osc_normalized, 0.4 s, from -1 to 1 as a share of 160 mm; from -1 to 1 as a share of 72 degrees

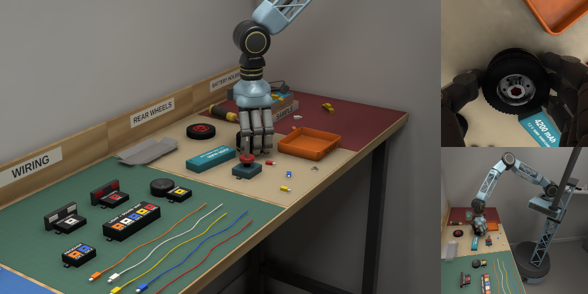R 438 616 25, 0 0 -100, -100 -7 0, 84, tips 0 -53 176, 30 44 178, 0 54 178, -30 43 178. Base. Camera -1209 875 712, 92 -10 -39, -11 -99 -2

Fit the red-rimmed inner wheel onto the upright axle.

[0.000, 0.000, 0.000, 0.000, 0.000, 0.000, -0.49, 0.000, -0.072, 0.001, 0.000, 0.099, 0.001, 0.000, 0.072, 0.001, 0.000, 0.105, 0.001, 0.000, 0.000, 0.000]
